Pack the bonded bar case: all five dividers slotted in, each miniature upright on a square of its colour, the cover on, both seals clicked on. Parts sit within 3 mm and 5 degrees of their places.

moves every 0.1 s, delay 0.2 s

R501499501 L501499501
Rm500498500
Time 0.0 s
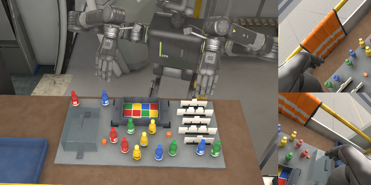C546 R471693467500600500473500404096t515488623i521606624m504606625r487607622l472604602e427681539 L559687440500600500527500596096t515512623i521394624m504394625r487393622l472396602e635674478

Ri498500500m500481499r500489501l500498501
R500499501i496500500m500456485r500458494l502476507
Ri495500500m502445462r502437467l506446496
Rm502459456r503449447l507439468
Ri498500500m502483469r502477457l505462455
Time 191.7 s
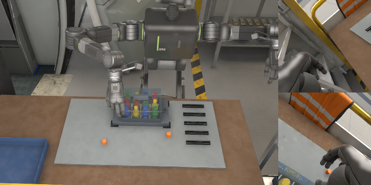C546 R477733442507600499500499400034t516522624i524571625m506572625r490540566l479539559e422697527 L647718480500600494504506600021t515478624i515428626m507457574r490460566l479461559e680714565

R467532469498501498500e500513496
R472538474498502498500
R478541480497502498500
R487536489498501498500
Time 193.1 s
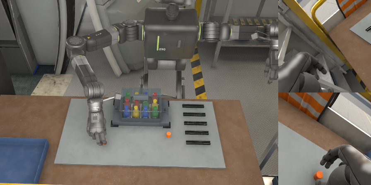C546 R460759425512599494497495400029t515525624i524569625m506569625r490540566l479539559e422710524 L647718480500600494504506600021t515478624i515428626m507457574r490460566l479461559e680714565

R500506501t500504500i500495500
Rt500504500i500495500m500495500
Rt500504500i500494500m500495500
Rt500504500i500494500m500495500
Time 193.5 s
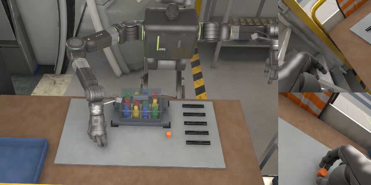C546 R460763425512599494496494400017t515530624i524562626m506563625r490540566l479539559e421711524 L647718480500600494504506600021t515478624i515428626m507457574r490460566l479461559e680714565

Rt500499500i500494500m500501500
R499497501t500503499i499498499m500499499
R499491502t500508498i499498499m500497499r500500499
R500484505t501511497i499497498m500495498r500500497l501500497
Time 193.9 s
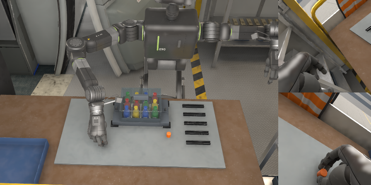C546 R460763425512599494496494400014t515530625i524557626m507562626r490540566l479539559e421711524 L647718480500600494504506600021t515478624i515428626m507457574r490460566l479461559e680714565

R504477517t501508498i499497499m500496499
R508473532t501508497i499496498m499495498r500500497
R512476546t501508498i499496499r500500497l501500497
R513482553t501509498r500500497
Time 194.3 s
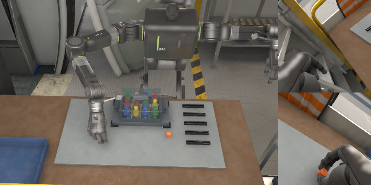C546 R462756431512599493496494400012t515532624i524558625m507561625r490540563l479539557e419708528 L647718480500600494504506600021t515478624i515428626m507457574r490460566l479461559e680714565

R514489555t501510498i499495499m500495498r500500497
R514490555t501512497i499494498m500494498r500500497l500500498e485499531
R514491554e487499530
R513492551r500501497l500501498e489500528
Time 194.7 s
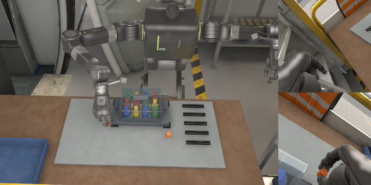C546 R467750452512599493496493400012t515533624i524558626m506561625r491540560l479539554e412708541 L647718480500600494504506600021t515478624i515428626m507457574r490460566l479461559e680714565

R511495540
R507496528
R503498513i499495498r499501499l500501499
hold
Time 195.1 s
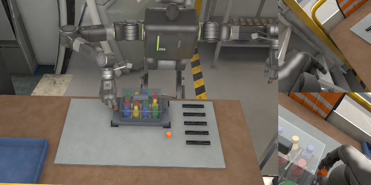C546 R471748467512599493496493400011t515533624i524557625m506561625r491541557l479540552e408708550 L647718480500600494504506600021t515478624i515428626m507457574r490460566l479461559e680714565

R500500500
Rr500502499l500501500
hold
hold
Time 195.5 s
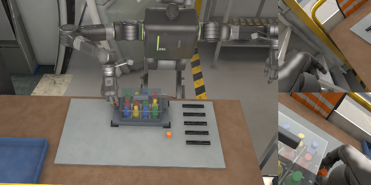C546 R472748469512599493496494400011t515533624i524557625m506561625r490541557l479541551e408708550 L647718480500600494504506600021t515478624i515428626m507457574r490460566l479461559e680714565

hold
R500500500
hold
hold
R500499500
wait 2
R500502498506500498500
R500505497512500497500
R500507497511499497500
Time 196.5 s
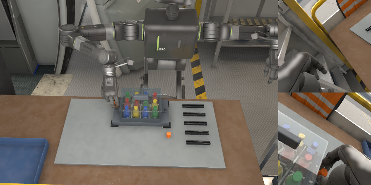C546 R472748469513599496496496400011t515533624i524557625m506561625r490543556l478542551e409708549 L647718480500600494504506600021t515478624i515428626m507457574r490460566l479461559e680714565

R499508499
R499508500
R499509501
R500510501
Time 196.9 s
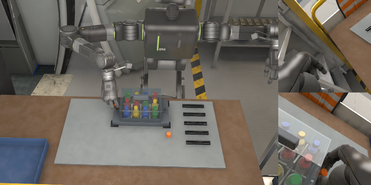C546 R472751468516599505497506400011t515533624i524557625m506560625r490543556l478542551e409708547 L647718480500600494504506600021t515478624i515428626m507457574r490460566l479461559e680714565

R499511501
R498510500t499511496
hold
hold
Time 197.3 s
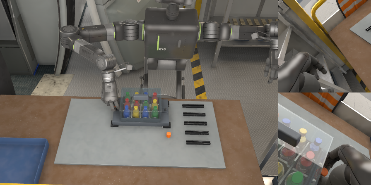C546 R472754469515599505497506400011t514533624i524557625m506560625r490543556l478542551e409709547 L647718480500600494504506600021t515478624i515428626m507457574r490460566l479461559e680714565

hold
hold
R500499500500501500500t501505499i500498500m500497499
R500499500500502500500t501500500i500501500m500499500
R500497500t500499500m500501500
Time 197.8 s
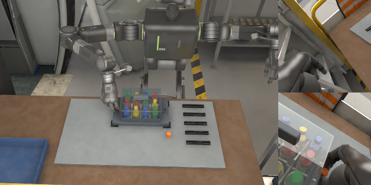C546 R472754468515599505497506400011t514533624i524557625m506560625r490543556l478542551e409709547 L647718480500600494504506600021t515478624i515428626m507457574r490460566l479461559e680714565

R500495501500499500500t500499500i500502500m500502500
R500491501t500498500i500502500m500503500
R500488501499499501500t500498500i500503500m500503500
R499489501494500502500t501495500i500507500m500505500r500498504l500498502
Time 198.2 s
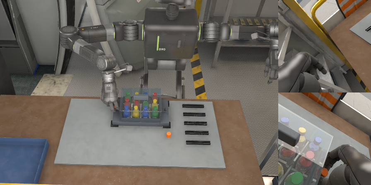C546 R472753469515599505496506400015t514530624i524559625m506563626r490543556l478542551e409708547 L647718480500600494504506600021t515478624i515428626m507457574r490460566l479461559e680714565

R498492501489499503500t501497500r500499503l501497503
R498496501490499502500m500502499r500498507l501498505
hold
Rr500500504
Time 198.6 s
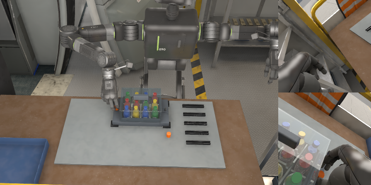C546 R472750468512599496497497400025t515527624i524566625m506567626r490542559l479539554e408709550 L647718480500600494504506600021t515478624i515428626m507457574r490460566l479461559e680714565

Rr500500502l500500502
Rr500500502
Rt500505500i500495500m501496500r500499502l500500503
hold
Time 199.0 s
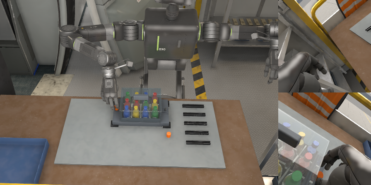C546 R472749468512599494497494400025t515527624i524566625m506567625r490541565l479539558e408709550 L647718480500600494504506600021t515478624i515428626m507457574r490460566l479461559e680714565

Ri500495500m500496500
Rt500504500i500494500m500496500
Ri500495500m500496500
Rt500504500i500494500m500496500
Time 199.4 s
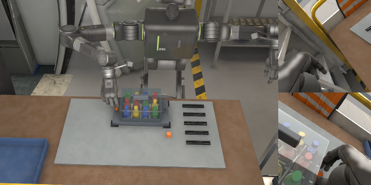C546 R472749468512599494497494400012t515533624i524559626m506561625r490540566l479539560e408709550 L647718480500600494504506600021t515478624i515428626m507457574r490460566l479461559e680714565

Rt500504500i499494500m500496500
Rt500504500i499494500m500496500
Rt500504500m500496500
Rt500504500m500496500
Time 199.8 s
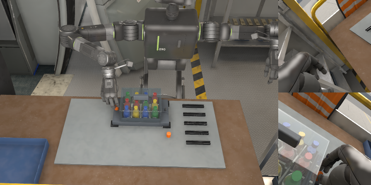C546 R472749468512599494497494400002t515537624i523552626m506556625r490540566l479539560e408709550 L647718480500600494504506600021t515478624i515428626m507457574r490460566l479461559e680714565

R499501501t500504500m500496500
R499503501500501500500t500504500m500496500
R499506501t500503499i500498499m500499500
R500509501t501509497i499495498m499497498r500501498l500500498
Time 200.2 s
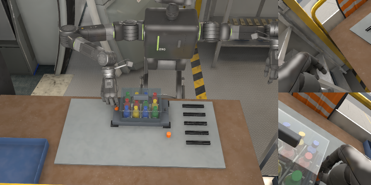C546 R472750468512599494497494400000t515540625i523551626m507552625r490540566l479539560e408709550 L647718480500600494504506600021t515478624i515428626m507457574r490460566l479461559e680714565

R500513501t502515494i498492497m499494497r500500497l501500497
R499517500t502517493i498492496m499492496
R499521499i498492497r500500497l501501497
R498523498i498493497r500500497
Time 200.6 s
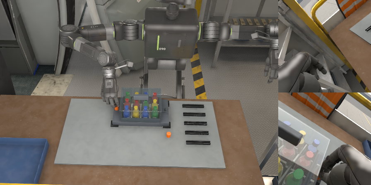C546 R472751469512599492497493400000t514543623i523549625m506550624r490540563l479539557e408710550 L647717481500600493504507600021t515478624i515428626m507457574r490460566l479461559e680714565

Rr500500497l500500498
R498523497m500495498r500500497l500500498
R498519497
R498512497r500501497l500501498
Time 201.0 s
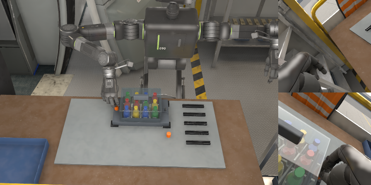C546 R472751469512599492497492400000t514543623i523549625m506550623r491540559l479540554e408710550 L647718481500600494504506600021t515478624i515428626m507457574r490460566l479461559e680714564

R498505498l500501498
R499498498e500495500
R499495499r499501499l500501499
Rl500501499
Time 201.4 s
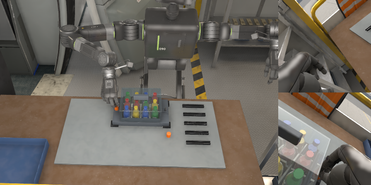C546 R472751469512599494497495400000t515543623i523549625m506549624r491541557l479541552e408709550 L647718480500600494504506600021t515478624i515428626m507457574r490460566l479461559e680714564

R500497501500500499500r499501499
R500498501r500502499
hold
Rt502514495i498493497
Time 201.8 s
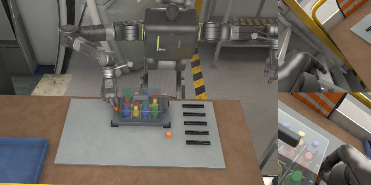C546 R472750469513599494496495400000t515543623i523549625m506550624r490542556l478542551e408709550 L647718480500600494504506600021t515478624i515428626m507457574r490460566l479461559e680714565

Rt502507497i499499499m500500499r500499502l500499501
Rt501493500i501510500m500510500r500499504l501498503
Rt500483501i501513500m500517501r500498508l501498505
Rt500483502i501515501r500499505
Ri500511500m500509501
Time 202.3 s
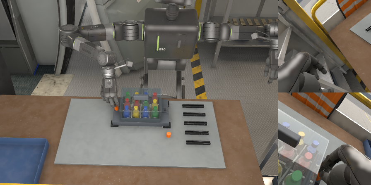C546 R472750469513599494496495400000t515541623i524554625m506555624r490542559l478540553e408709550 L647718480500600494504506600021t515478624i515428626m507457574r490460566l479461559e680714565

Rr500500502l500500502
hold
Ri500501500r500500502l500500502
Rr500500502l500500502
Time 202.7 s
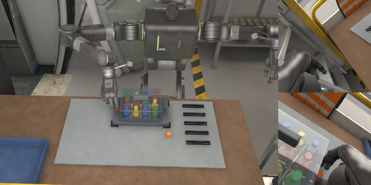C546 R472750469513599494496495400026t515526625i524567625m506568625r490541564l479539557e408709550 L647718480500600494504506600021t515478624i515428626m507457574r490460566l479461559e680714565

R499500500
R500505501r500499501
R500510501
R501514501
R500513501
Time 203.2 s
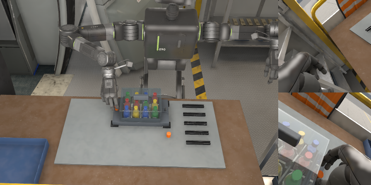C546 R472752469513599494496495400027t515526625i524568625m506568625r490540566l478539559e408709550 L647718480500600494504506600021t515478624i515428626m507457574r490460566l479461559e680714565

R500509500
hold
hold
hold
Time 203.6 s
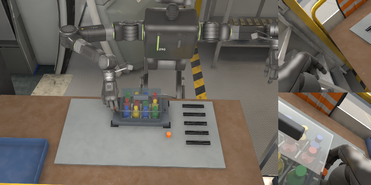C546 R472755469513599494496495400027t515526625i524568625m506568625r490540566l478539559e408710550 L647718480500600494504506600021t515478624i515428626m507457574r490460566l479461559e680714565

Rt500504499i500498500m500497500
Rt500506499i500496500m500495500
Rt500506500
Ri500496500m500495500
Rt500503500i500496500m500495500
Rt500498500i500496500m500495500
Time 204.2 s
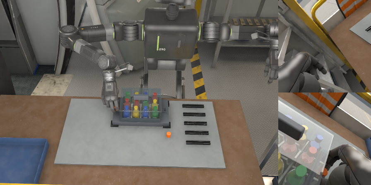C546 R472755469513599494496495400017t515531625i524564625m506563625r490540566l478539559e408710550 L647718480500600494504506600021t515478624i515428626m507457574r490460566l479461559e680714565

Ri500496501m500500499
Ri500496500m500501499
Ri500495500
Rt500502499i500498499
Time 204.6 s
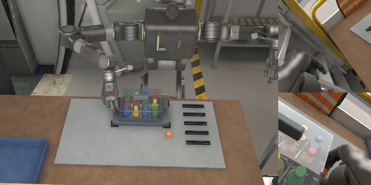C546 R472755469513599494496495400016t515530625i524560626m506561625r490540566l478539559e408710550 L647718480500600494504506600021t515478624i515428626m507457574r490460566l479461559e680714565

Rt500505499i499497499m500498500r500500499l501500499
Ri499498499r500500497l501500498
R499499501
R499497501r500500497l500500498
R499495501i499497499r500501498
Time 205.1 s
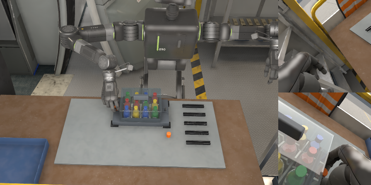C546 R472755469513599494496495400013t515532624i524558626m506561625r490540564l479539558e408710550 L647718480500600494504506600021t515478624i515428626m507457574r490460566l479461559e680714565

R499494500
R499493500i499497499m500498499
hold
hold
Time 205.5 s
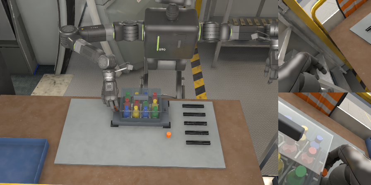C546 R472754469513599495496495400014t515531624i524559626m506561626r490541562l479540556e408710550 L647718480500600494504506600021t515478624i515428626m507457574r490460566l479461559e680714565

hold
hold
Lt499504501i500495501m499500505
Lt499514502i501484502m499496522
Lt500525501i504476501m498473544
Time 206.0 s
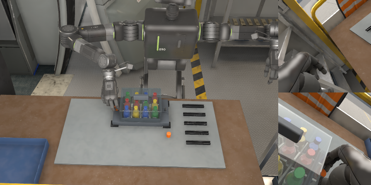C546 R472753469513599494496495400014t515531624i524559626m506561625r490541562l479540556e408710550 L647718480500600494504506600022t515479624i515427626m506457575r490460566l479461559e680714565

Lt500528498i507474497m499449544
Lt500521497i507482497m499447527
Lm502462507
Lm502482500
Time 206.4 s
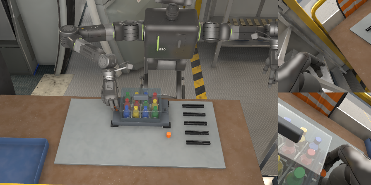C546 R472753469513599494496495400014t515531624i524559626m506561625r490541562l479540556e408710550 L647718480500600494504506600088t515508624i522399626m504412625r490460566l479461559e680714565

hold
Rt500502499i500498499m500499499 L498499500t500498501i500506501m501503500
R500499501500501500500t500501500i500499500m500499500 L492502498t500492501i500512501m500511500
R500498501500502500500t500499500i500501500m500501500 L483505494500501500500t500489501i500515501m500512500
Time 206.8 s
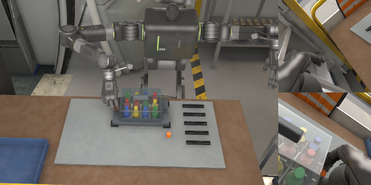C546 R472753469513599494496495400014t515531624i524559626m506561625r490541562l479540556e408710550 L647718480500600494504506600096t515512623i523396625m506395625r490460566l479461559e680714564

R500498501500501500500t500499500i500501500 L468510488501503501500t501487501i500512500m500512500
R499498500500499500500t500498500i500502500m500502500 L455514482501504502500i500512500m500512500
R499498500t500497500i500503500m500503500 L447517479500505502500i500511500m500512500
R499496500t500494500i500507500m500506500r500500501l500500501 L445518479500505502500t500497498i500512500m500512500e492479471
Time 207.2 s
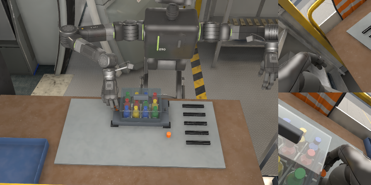C546 R472753469513599494495495400017t515530624i524561626m506563626r490541562l479540556e408710550 L636722476498600495507505600070t515497626i523414625m506411625r490460566l479461559e679711559

R500491501t500492500i500510500m500508500r500500502l500500502 L446518479500505502500t499492499i500511500m500512500
R499484501t500495500 L446517479500505502500t499490500i500505500m500505500
R491473505500500502500r500500502l500500502 L446518479500505502500t500488500i500504500m500505500
R482464509500500503500r500500502 L446518479500505502500t500489500m500503500e480481459
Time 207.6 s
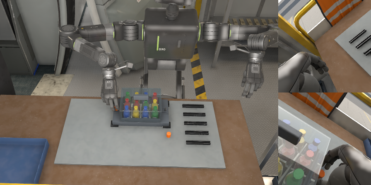C546 R472750469513599494496495400032t514523624i524570626m506571626r490541564l479539558e408709550 L615729467496600496513505599049t515490624i523427625m506425626r490460566l479461559e675703547

R472461513500500503500 L446518479500505502500t500499500i500503500
R466463517500500503500 L447517479499505502500t500495499i500504499m500505499r500500498l500500499
R461467519500500503500 L446517479499505502500t500497500i501500500m500501500r500501500l500501500
R460470520500500504500 L447517479500504502500t500496500i500501500m500502500r499500500e468490459
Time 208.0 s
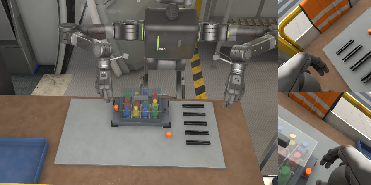C546 R462736473509599494496495400034t514522624i524572626m506572626r490541566l478539559e406708557 L593737459494600497520505598038t515482624i523430625m506429625r490460566l479461559e667696530

R458472520501500504500 L447518480500504502500t501492499i500502500m500503499r500500499l500500499
R458474520501500504500 L448518479500505502500t500499500i500499500m500499500r500500501l500500501
R459475520500500503500 L447517479499505502500r500500501l500500501
R463478519500500503500 L447517479500505502500i500497500
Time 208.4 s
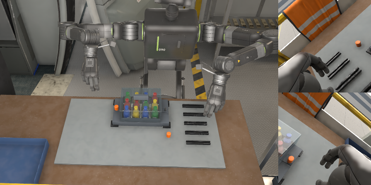C546 R445725481504600495496495400034t514522624i524572626m506572626r490541566l478539559e405712567 L572744450491600498526505596029t516475624i524432625m506432625r490460565l479461559e653694513

R471482515 L448517480500505502500e457505468
R482488510501500502500 L449518479500505502500e455506471
R492493505 L449518479499504502500e454508474
L452517480499504502500
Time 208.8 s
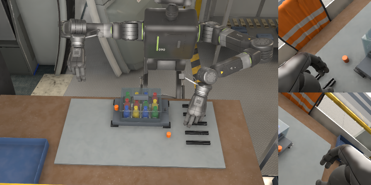C546 R432718487501600495497495400034t514522624i524572626m506572626r490541566l478539559e405714573 L548752441488599499534505594034t515478624i524429625m506429625r490460566l478461560e635696500

R501498501 L463512485499503501500
L475508490500502501500
L489502496499501501500
hold
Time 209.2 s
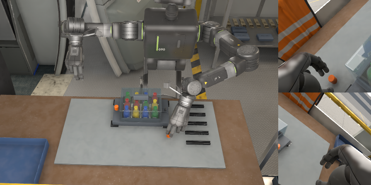C546 R432718487501600495497495400034t514522624i524572626m506572626r490541566l478539559e405714573 L534757435488599500537505593034t515478624i524429625m506429625r490460566l478461560e621700493

hold
L502499500500500500500
hold
hold
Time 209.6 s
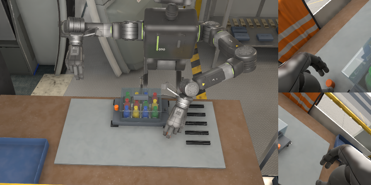C546 R432718487501600495497495400034t514522624i524572626m506572626r490541566l478539559e405714573 L533757435487599499538506592034t515478624i524429625m506429625r490460566l478461560e620701493

hold
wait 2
R502497502 L503498502
hold
hold
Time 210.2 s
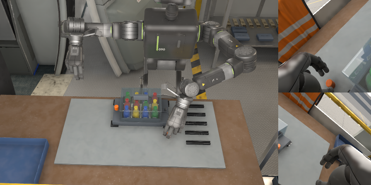C546 R432718487501600495497495400034t514522624i524572626m506572626r490541566l478539559e405714573 L534757435487599499538506592034t515478624i524429625m506429625r490460566l478461560e620701493

R502499501
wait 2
L501506501t500495500i500504500m500505500
L501513501
L501516501t500495500i500504500m500505500
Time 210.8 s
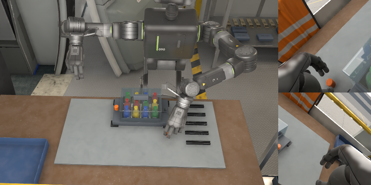C546 R432718487501600495497495400034t514522624i524572626m506572626r490541566l478539559e405714573 L534758435487599499538506592032t515477624i524429625m506430625r490460566l478461560e621701493

L500511501t500496500i500504500m500505500
L501506501t500496500i500504500m500505500
Lt500496500i500504500m500505500
Lt500496500i500505500m500505500
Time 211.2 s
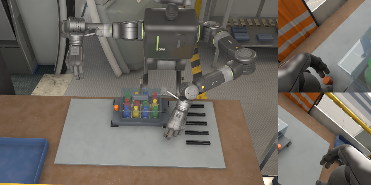C546 R432718487501600495497495400034t514522624i524572626m506572626r490541566l478539559e405714573 L533763435487599499538506592022t515471624i524434625m506436625r490460566l478461560e620704492

Lt500496500i500505500m500505500
Lt499501500i500505500m500500499
L501498501i500505500
L501492501500499500500t500497499i500501500m500502499e499493501
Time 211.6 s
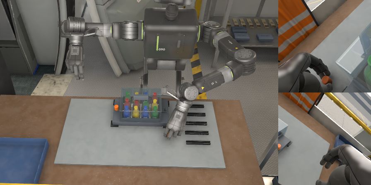C546 R432718487501600495497495400034t514522624i524572626m506572626r490541566l478539559e405714573 L534763435487599499538506592015t516469625i524440625m506440626r490460566l478461560e620704492

L501483501500498500500t501491498i500501499m500505499r500500499l501500499e499488502
L500469504500495500500t501488497i499501499m500506499r500500497l501500497e498482503
L500457508500493500500t501493499m500504499e498476505
L499451516500491500500t501493498m500505498r500500497l501500497e498471507
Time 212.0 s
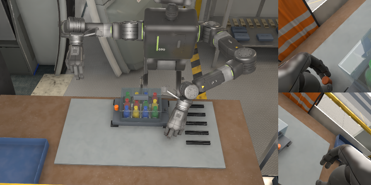C546 R432718487501600495497495400034t514522624i524572626m506572626r490541566l478539559e405714573 L534757435487599499535506594013t515468624i524441625m506440626r490460565l479461559e620700493

L499452524500490501500t501492498i500503499m499506497r500500497l501500497e499470509
L498459535500490500500e500469511
L499468543500490500500t500490497i499504498m500507497r500500497l500500498
L498479549501490500500i499504499r500500497l500500498
